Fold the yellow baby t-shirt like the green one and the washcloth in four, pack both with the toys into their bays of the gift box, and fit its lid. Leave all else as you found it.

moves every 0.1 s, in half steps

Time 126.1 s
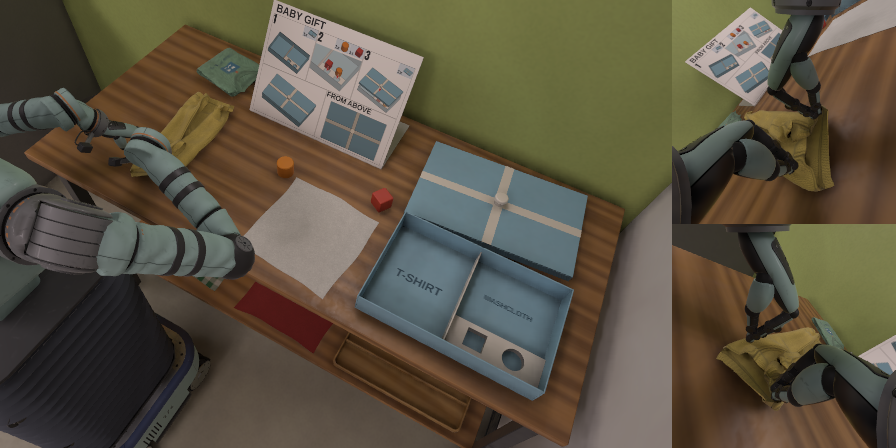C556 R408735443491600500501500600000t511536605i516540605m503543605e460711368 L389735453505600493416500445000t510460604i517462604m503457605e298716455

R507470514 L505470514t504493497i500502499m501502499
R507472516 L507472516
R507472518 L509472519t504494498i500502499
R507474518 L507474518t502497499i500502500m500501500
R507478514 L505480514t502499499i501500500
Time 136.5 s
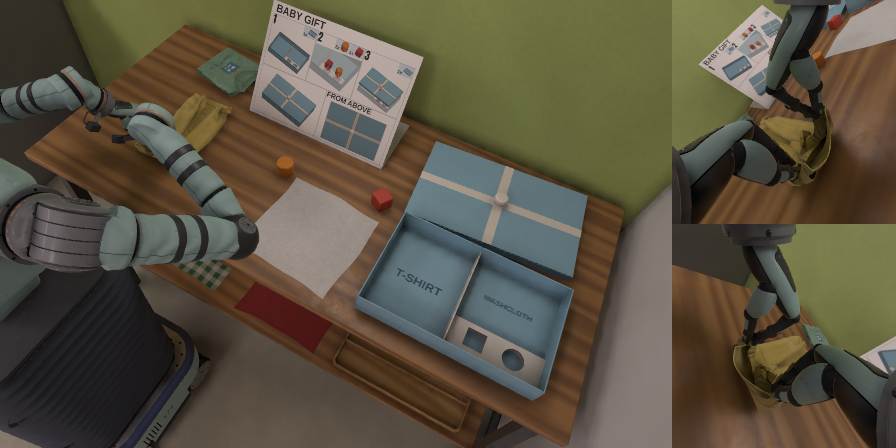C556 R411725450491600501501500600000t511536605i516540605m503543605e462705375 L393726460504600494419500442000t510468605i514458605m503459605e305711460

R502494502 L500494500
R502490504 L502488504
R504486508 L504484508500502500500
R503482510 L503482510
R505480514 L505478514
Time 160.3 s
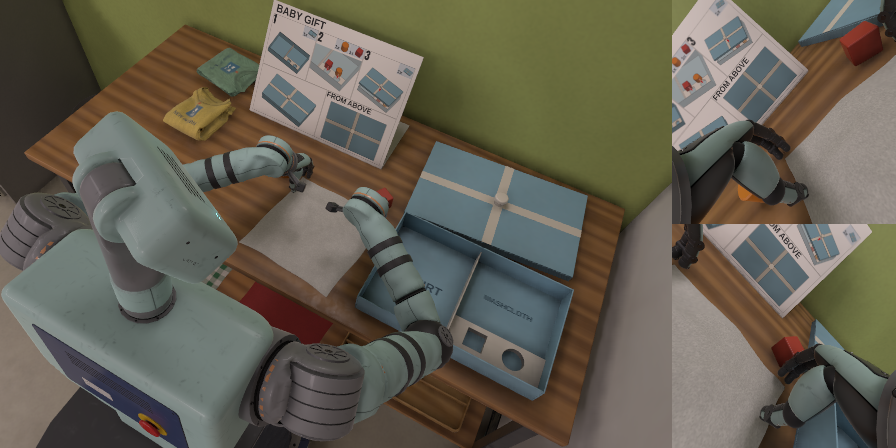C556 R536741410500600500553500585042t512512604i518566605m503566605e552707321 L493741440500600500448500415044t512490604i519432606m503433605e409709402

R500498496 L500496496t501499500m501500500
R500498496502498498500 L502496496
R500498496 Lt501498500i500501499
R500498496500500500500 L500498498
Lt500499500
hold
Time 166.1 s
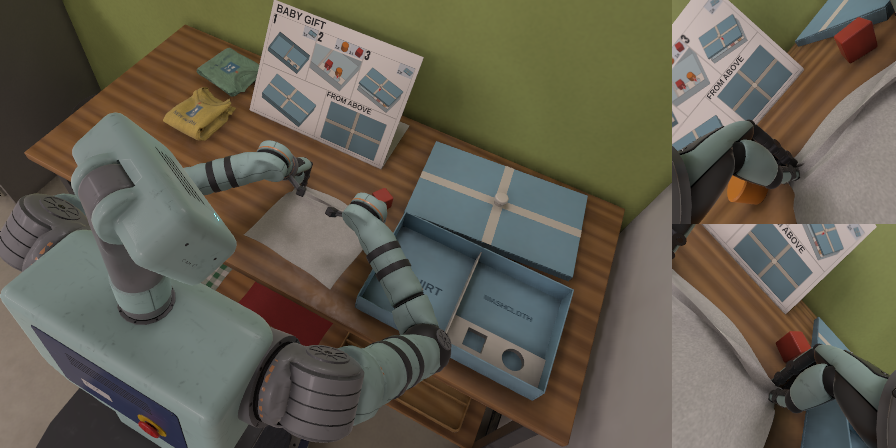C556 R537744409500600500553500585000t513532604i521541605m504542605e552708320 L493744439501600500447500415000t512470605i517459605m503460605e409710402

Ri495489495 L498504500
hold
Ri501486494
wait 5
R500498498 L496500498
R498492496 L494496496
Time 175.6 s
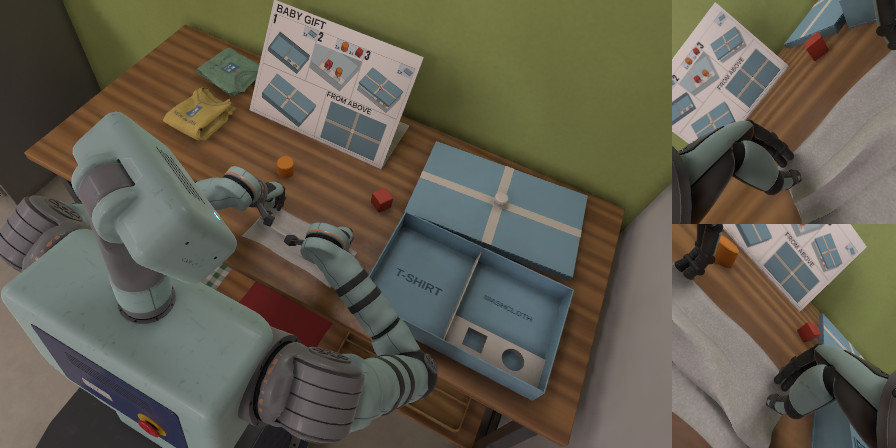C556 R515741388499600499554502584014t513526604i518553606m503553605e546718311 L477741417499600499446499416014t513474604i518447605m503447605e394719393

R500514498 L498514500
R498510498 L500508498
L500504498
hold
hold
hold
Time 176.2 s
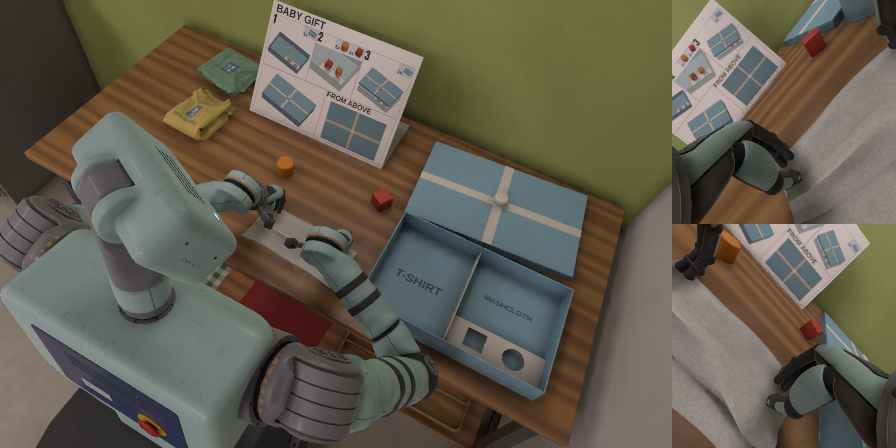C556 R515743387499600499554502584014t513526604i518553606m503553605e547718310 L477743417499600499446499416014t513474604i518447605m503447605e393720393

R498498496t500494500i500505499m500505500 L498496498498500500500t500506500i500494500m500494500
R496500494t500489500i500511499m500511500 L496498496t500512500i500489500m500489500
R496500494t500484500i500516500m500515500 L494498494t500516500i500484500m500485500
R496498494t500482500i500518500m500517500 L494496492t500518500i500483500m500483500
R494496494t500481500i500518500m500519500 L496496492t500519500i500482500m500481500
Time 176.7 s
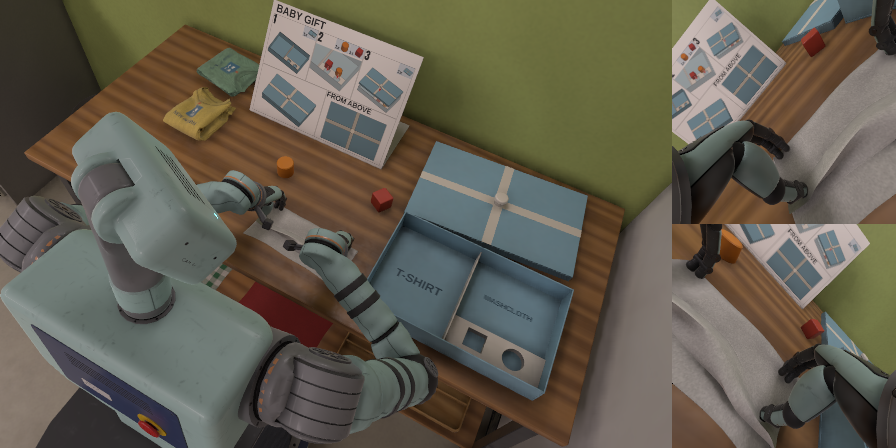C556 R515743386499600499554502584049t513509605i518571605m503570605e547718309 L476743415499600499446498416049t512491604i518429606m503430605e392720392

R494496494t500482500i500518500m500521500 L496498494t501516501i500482500m500481500
R496498492498500498500t500484499i500515499m500518500 L496498494t500516499i500485499m500483500
R496498492 L496498494
R496498494500500500500m500506499 L496496492t500507498
R496496494m500503499 L494496492t500503499
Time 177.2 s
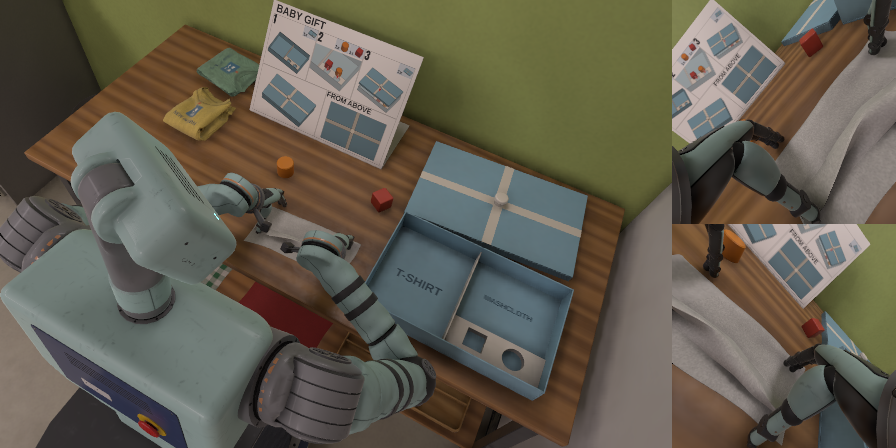C556 R514744385499600498554502584080t512490604i518588604m503591605e546719309 L475743414499600498446498416080t513510603i518411604m503410606e392720391

R496496494m500502499 Li500499500
R494498494m500499500 L496498494
R494498494 L496496492
R496496494 L496496494
R496496492 L494498494
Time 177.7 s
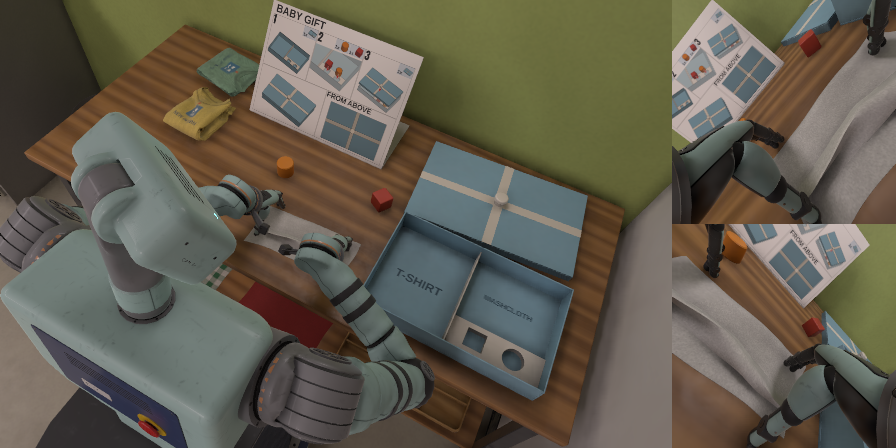C556 R513743383499600498554502584080t512490603i518589604m503590605e545720308 L474743413499600499446498416080t513511603i518412604m503410606e391721391

R496498492m500499500 L494498494
R496498494 L496496494
R496496494 L496496492
R496496494 L496498492
R494498494 L496498494
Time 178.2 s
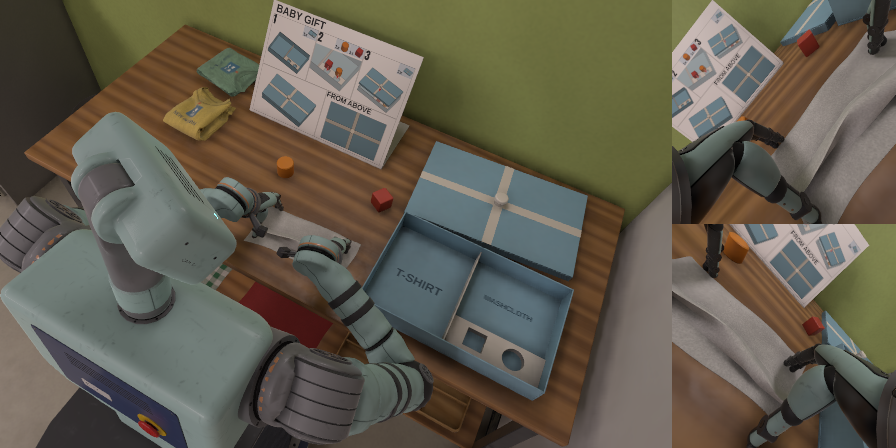C556 R512743382499600498554502584080t512490603i518589604m503590605e545720307 L474743411499600498446498416080t513511603i518412605m503410606e390722390

R494498494 L496496494
R496496494 L494496494
R496496494 L494498494
R496496492 L496498494
R496498492 L496496492
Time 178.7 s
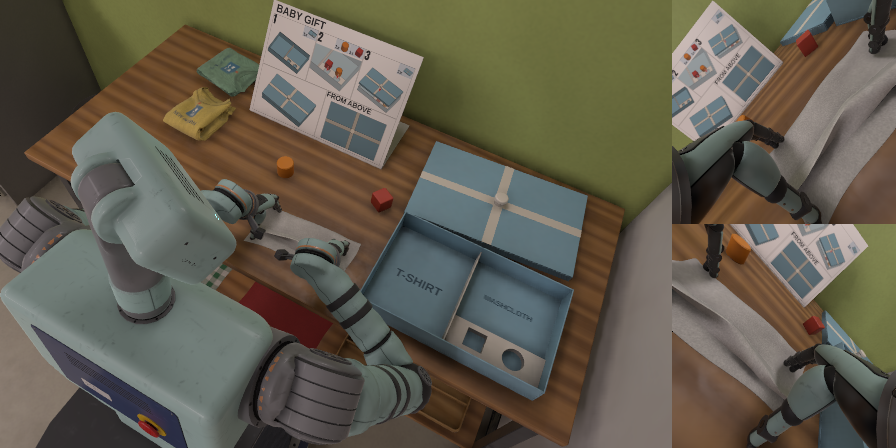C556 R511743380499600498554502584080t512490603i518589604m503590605e544721306 L473743410499600499446498416080t513511603i518412605m503410606e389722389

R496498494 L496496492
R496494496 L496494496
R496488496 L498488496
R498482496e502498506 L498484496
R498478496 L498478498
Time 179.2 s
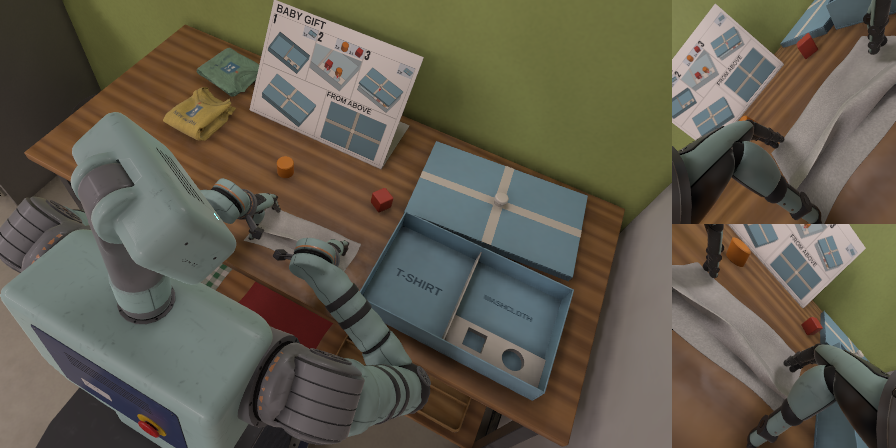C556 R510741379499600498554502584080t512490603i518589604m503590605e544721306 L472741409499600498446498416080t513511603i518412605m503410606e389723388

R498474496 L498472498
R496470498 L498468496
R498468498 L498468496e514496507
R500470498 L500472498e512494509
R500482498 L500482500
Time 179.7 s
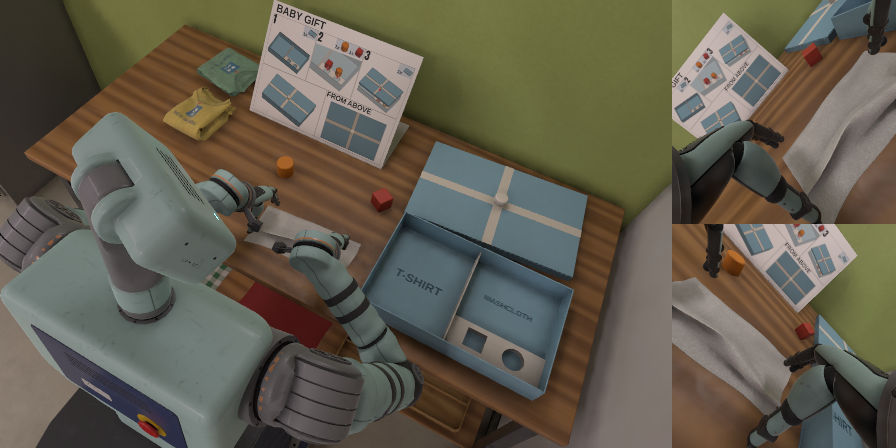C556 R510734379499600498554502584080t512490603i518589604m503590605e541723308 L472734408499600498446498416080t513511603i518412605m503410606e392722390

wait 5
L500498498
hold
hold
R500496500t500502501i500497501m500497500 L500498498500498500500t500493502i500503501m500503500
R502496504t500508501i500492501m500491500 L500498500t500487502i500509501m500508500
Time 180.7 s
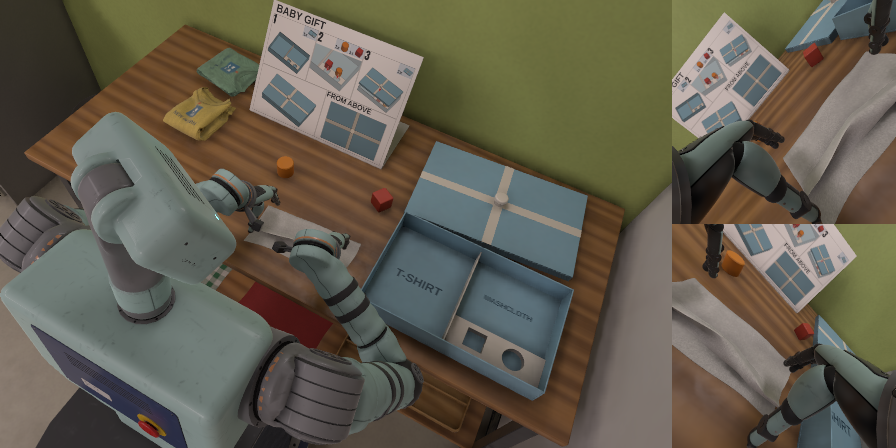C556 R510734379499600498554502584080t512491604i518587605m504588605e541723309 L472734408499600498446498416080t513508604i518413605m503412606e393722389

R504498506502498500500t500512501i500488501m500487500 L500498500500496498500t500484501i500512501m500512500
R506498508502496500500t500511501i500489500m500487500 L500498502i500510500m500511500
R507498510502496498500t500509500i500490499m500488500 L500500502502496500500t500492499i500509499m500511499
R507500510502496498500t500506499i500490499m500488500 L500500502502494500500t500490500i500510500m500512500
R507502510502496500500t500503498i500488500m500488500 L500502500502496498500t500487500i500510500m500512500
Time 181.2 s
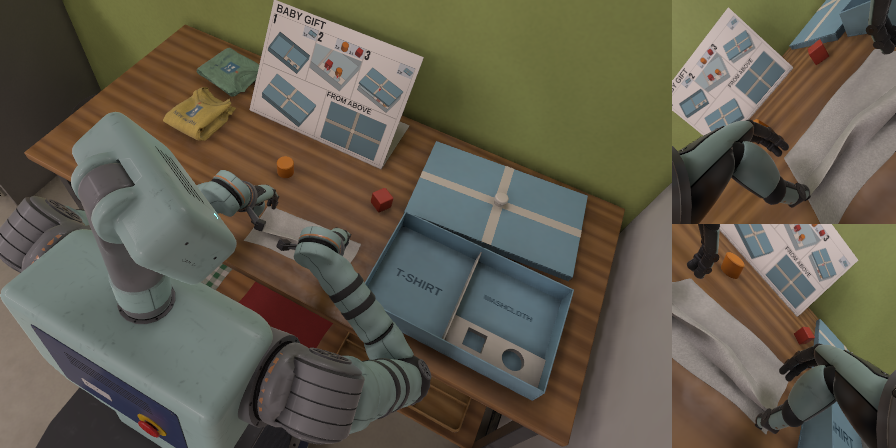C556 R512734383500600500551500586051t513505605i518569605m504569605e544720310 L472734409500600499450499413046t513490605i518431606m503430605e393723389

R507502510502496500500t500507499i500487500m500488500 L500502500502496498500t500488500i500512500m500512500
R508504508502496498500t500511500i500489500m500490500 L500504502t500491500i500511500m500512500
R506504506t500512500i500495500m500495500 L502504502502498500500t500497499i500504499m500502499
R506504506502498500500t500511500i500497500m500497500 L500504500502498500500t500501500i500502500m500501500
R506506504t500501500i500498500 L500504500t500500499i500502500m500501500
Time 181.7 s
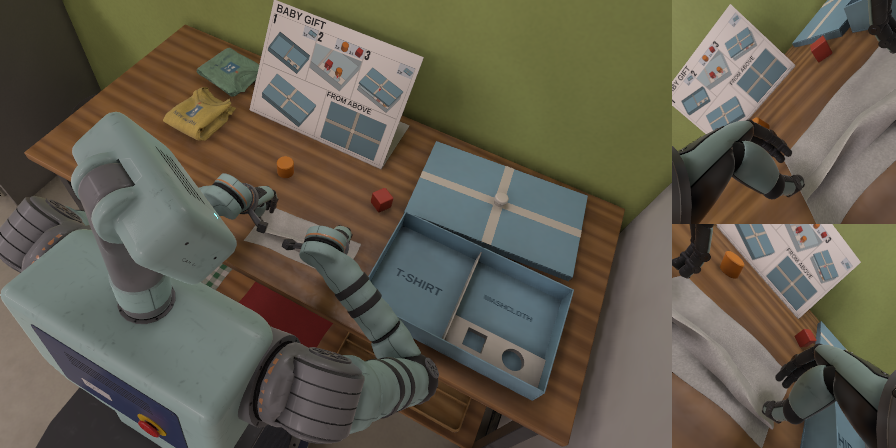C556 R514736385501600501549499587028t513517605i518558605m504558605e547718309 L473736410500600500452500412027t513480604i518441605m503439605e393723388

R504506504t501506499i500493499m500496499 L500506500t501492499i500507499m500505500
R504506504t500503500i500499500m500499500 L500506500t500499500i500502500m500502500
R504508504t500506499i500498500m500499500 L500508500t500498500i500502500m500501500
R504510502t501511497i500495498m500497499 L500510500t500493498i500505499m500503499
R504510502t500501500i500501500m500501500 L498510502t500501500i500499500m500501500
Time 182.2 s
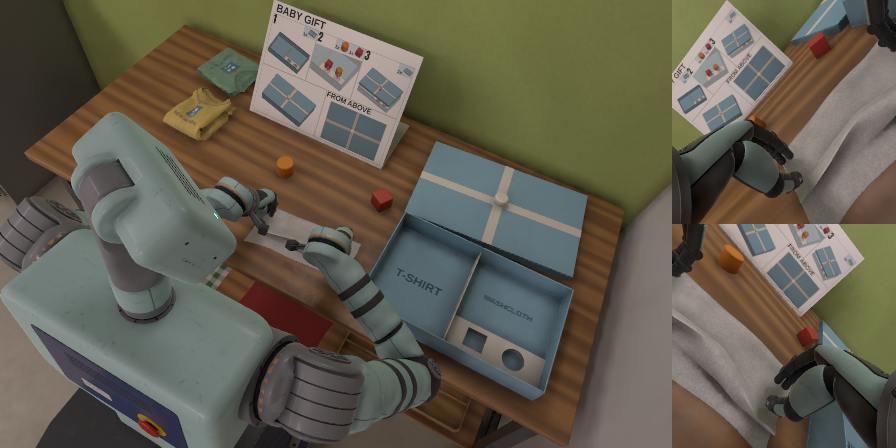C556 R516739387500600501549499587014t513526603i518551604m504554604e548717309 L473739411500600500452500412016t513474603i518447605m503444605e392723388

R502512502t500498501i500504501 L498512500
R500510500 L498512500
R500508498e508494500 L498510500
R500506498e508494500 L500506498
R500504500 L500502498
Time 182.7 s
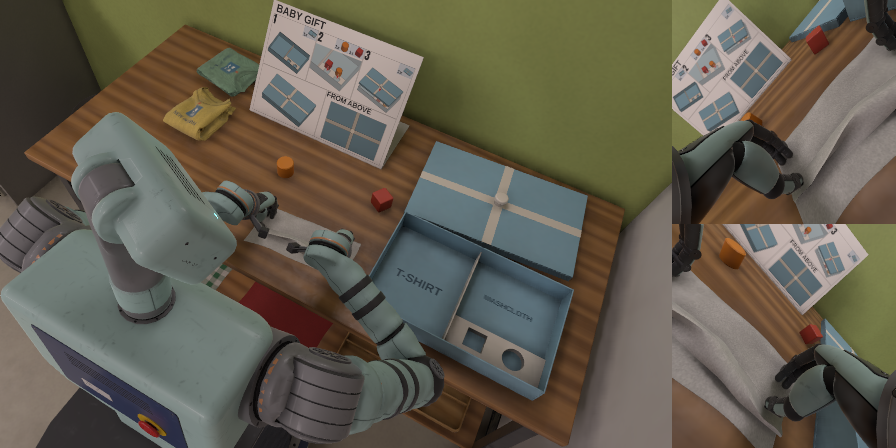C556 R516743387500600501549499587021t513523604i518557606m504556605e549717308 L473743411500600500452500412021t513478604i518444605m503444605e391723388

hold
L498498498
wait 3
R500498498 L500498500
R500500498
L498500498
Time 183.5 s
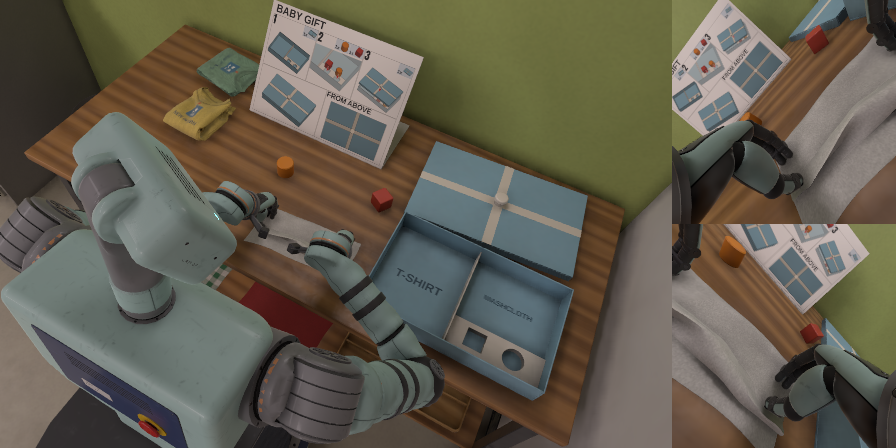C556 R516743387500600501549499587021t513523604i518557606m504557605e549717308 L473743411500600500452500412022t513478604i518444605m503444605e391723388

hold
R498498498
hold
R498500500 L500498498
L500500498
hold
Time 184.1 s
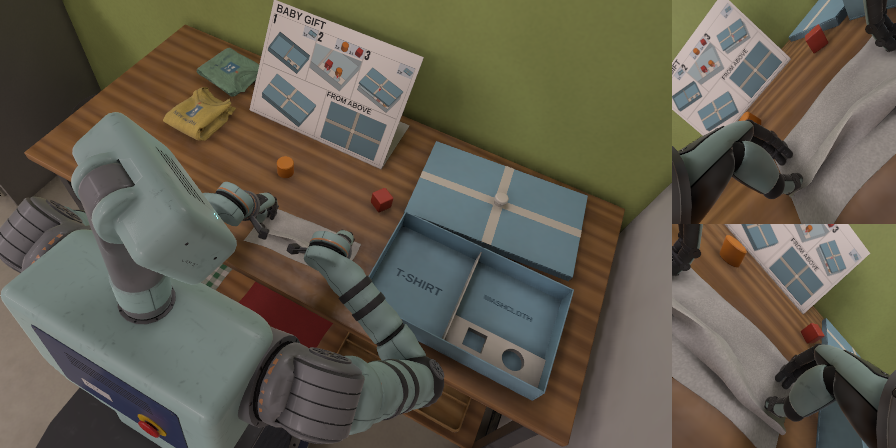C556 R516744387500600501549499587021t513523604i518557606m504557605e549717308 L473744411500600501452501412022t513478604i518444605m503444605e390723388

Rt500499500 Lt500500501
hold
R500498498
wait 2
R498498498t500496500i500503499m500503500 Lt499503500i500497500m500497500
R496500496t500489500i500508499m500509500 L498500496t499510500i500492500m500492500
R496500494t500481500i500514500m500514501 L496500494t500518499i500486500m500486500
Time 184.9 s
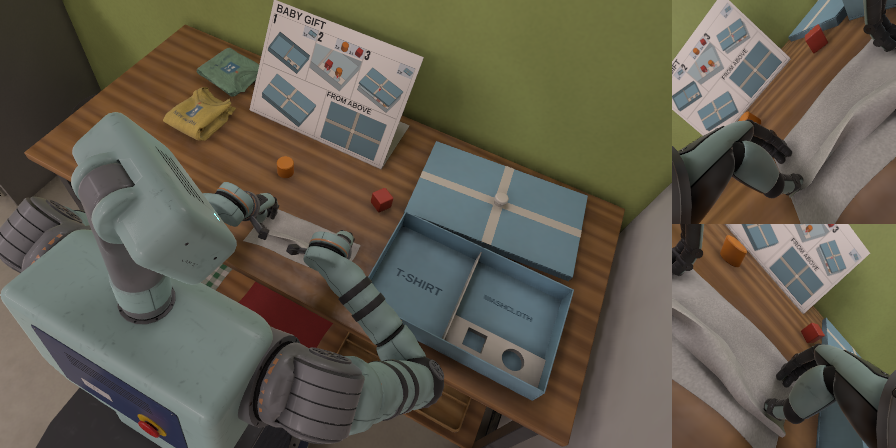C556 R516744387500600501549499587031t513518604i518561605m504562605e549717308 L473744411500600500452500412029t512481605i518439605m503439605e390723388

R494500492t500474499i500517501m500517501 L494498492t500526499i500483500m500483500
R495500490t501470497i500518500m500518500 L495500490t501531497i500482500m500481500
R495500490t501469493i500518499m500521499 L494500492t500532494i500482500m500476500
R496500492t501474491i500519497m500521498 L494498492t500527491i500487499m500476498
R496498494t500493498m500517498 L496500492t500512495i500492499m500479497
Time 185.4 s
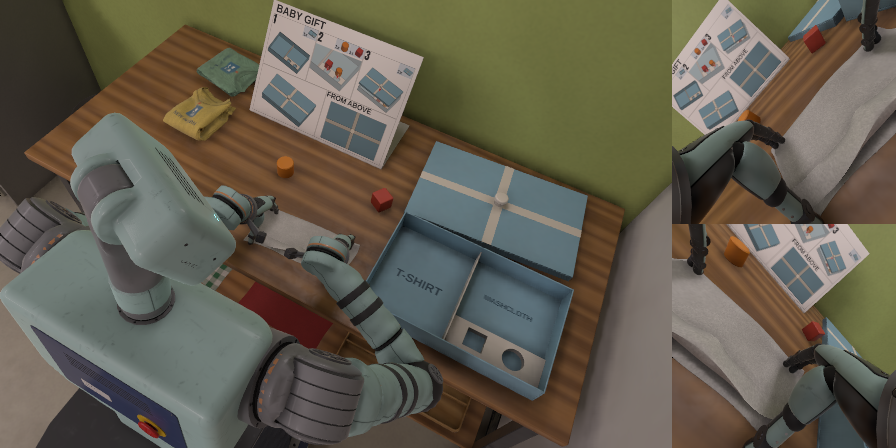C556 R515744385500600501549499587080t514478598i518589604m504591605e548718306 L472744408500600501452501412080t513521599i518413605m503408605e389724387

R496498494t499506503i500503499m500511498 L496500492t500495502
R494498492t499511505m500500501 L494498492t500488506m500502501
R495498490t500509504i500498501m500494502 L494498492m500508502
R494498492t500505502 L494498492m500509502
R496500492m500495501 L496500492m500506501
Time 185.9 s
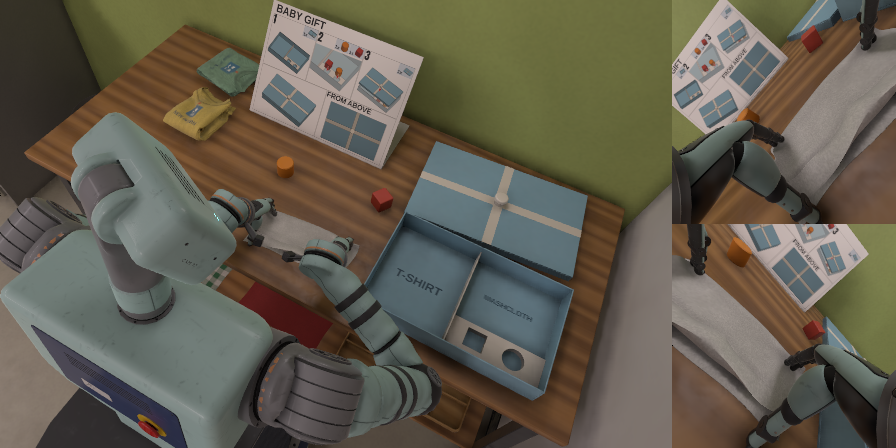C556 R514744383500600501549499587080t513489603i518590604m504593605e548719305 L471744407500600501452501412080t513511603i518412605m503407604e388724385

R496500492m500496500 L496500492m500505501
R494500492m500495500 L494500492m500505501
R494500492 L494500492
R494500492m500496501 L494502492i500499499m500505501
R494500492 L494502492
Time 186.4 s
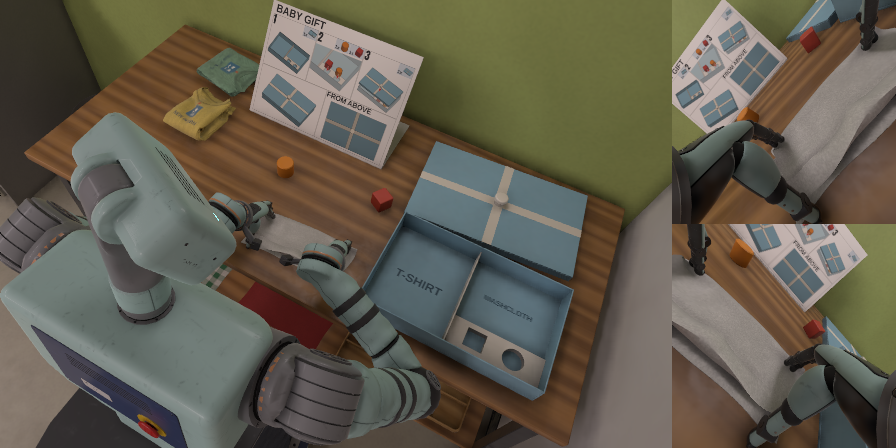C556 R513744381501600502549498587080t513490603i518589604m504590605e547719304 L470744405501600501452501412080t513511603i518412605m503409604e387725384

R496500492 L496500492498498500500i500498499m500505501
Rm499496501 Lm500506502
L498500498i500496499
R498500498
L498502498i500496498
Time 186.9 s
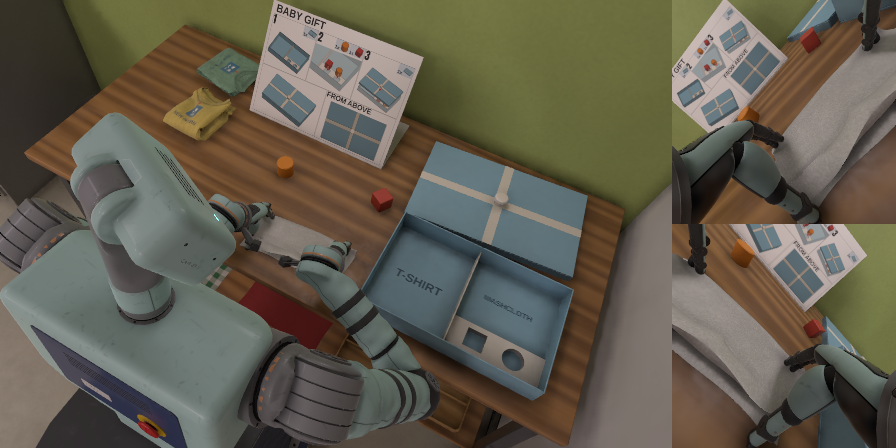C556 R513744380501600502548498587080t513490603i518589604m503590605e547720303 L469744404501600501453501412080t513511603i518410604m503410605e387726383

Rm500496501 Li500499500
Li500501500
hold
hold
Rm500495501
Lm500506501
hold
hold
hold
hold
hold
Lm500505501
hold
Rm500496502
Rm500497502
Lm500504501
hold
hold
Rm500497500
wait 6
Lm500503501
hold
R498498498 L498498498
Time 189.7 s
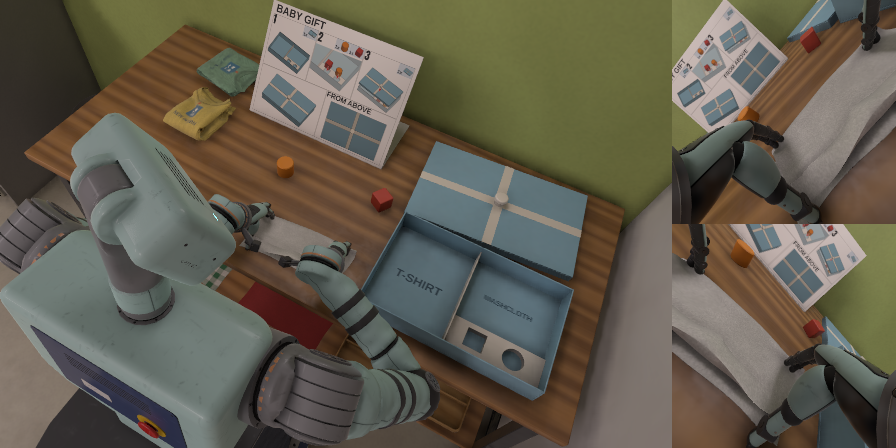C556 R513744380501600502549498587080t513489603i518589604m503589605e547720303 L469744404501600501453502412080t513511603i518411604m504411605e387726383

R498490500496498502500 L500492498498502502500
R498484500 L500486500m500503501
R498482500m500500499 L500482500
R498486498m500502499 L500486498m500498499
R498492498 L498492498m500497499
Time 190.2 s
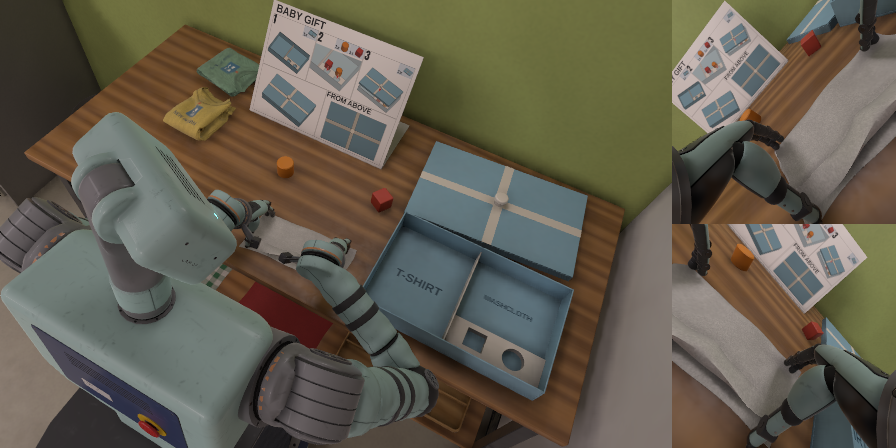C556 R512741380500600500548500588080t513489603i518589604m504588605e547720304 L469741404500600500452500412080t513511603i518411604m504413606e389726383

Rm500502500
hold
Lm500499500
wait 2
Rt500503501i500497501m500497500 L500496498t499492502i500507502m500503500
R500496500t500508501i500492501m500491500 Lt499487502i500513502m500508500
R500496502t500511501i500489501m500488500 L500496498t500484501i500516501m500512500
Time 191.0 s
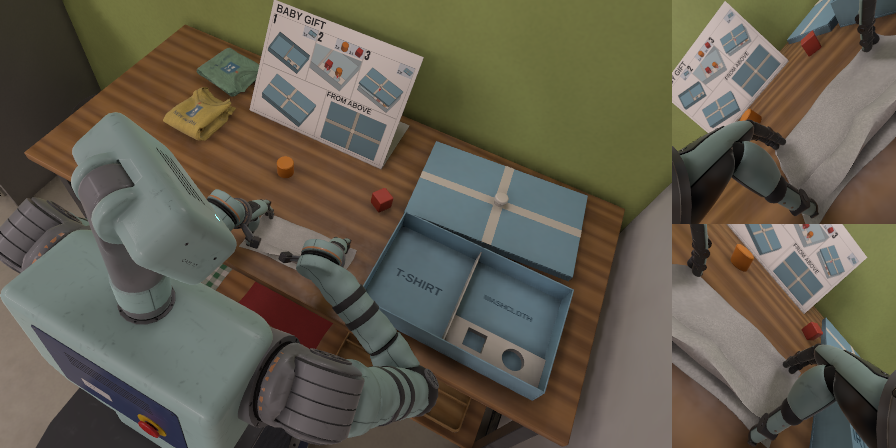C556 R512741381500600500548500588077t513494604i518583605m504584605e547720305 L469741404500600500452500412071t513502605i518420606m504415605e389726383

R500496504t500512500i500488500m500488500 L502496498t500488500m500512500
R502496504t500511500i500489500m500488500 L502496498t500491500i500510500m500512500
R502496504t500512500i500488500m500488500 L502496498t500490500i500511500m500512500
R500496504t500513500i500488500m500488500 Lt500487500i500512500m500512500
R500496502t500512500i500488500m500488500 L500496496i500511500m500512500
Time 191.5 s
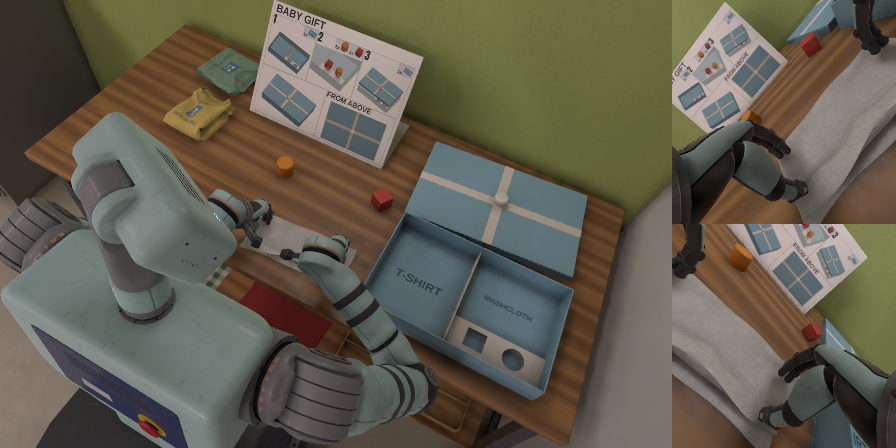C556 R513741382500600500548500588044t513510605i518567605m504567605e547719306 L470741404500600500452500412040t513487605i518436606m504432605e390726383

R500496502t500511500i500490500m500489500 Lt500491500i500506500m500511500
Rt500508500i500495500m500495500 L500498498t500496500i500504500m500505500
R498498500t500503500i500496500m500496500 Lt500500499m500501500
R498500500t500499500m500499500 L500498498t500495498i500505499m500502499
R498500500t500504499i500495499m500497499 L500500498t500499500i500501500m500502500
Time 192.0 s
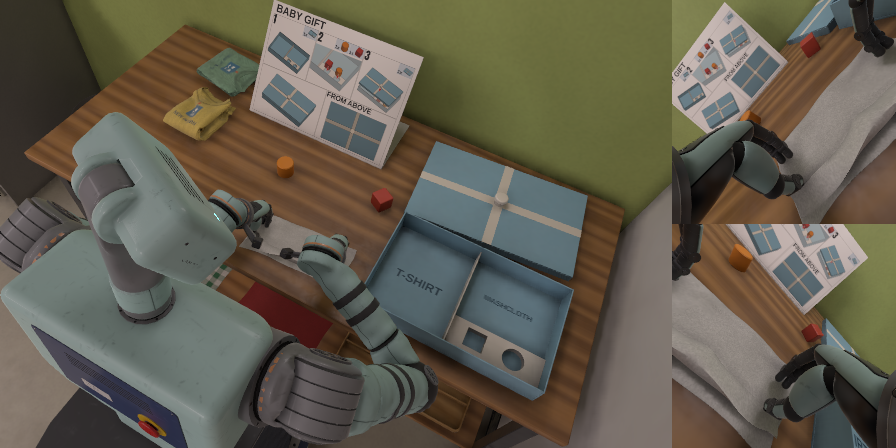C556 R513741383500600500548500588024t513520605i518557605m504557605e546719306 L470741404500600500452500412022t513478604i517445605m504442605e390726383

R500502500t500502500i500499500m500499500 L500502500i500499500
R500504500 L500504500i500498500
R498504498i500502500 L500504498
R498502498 L500504498
R498502498 L498502498
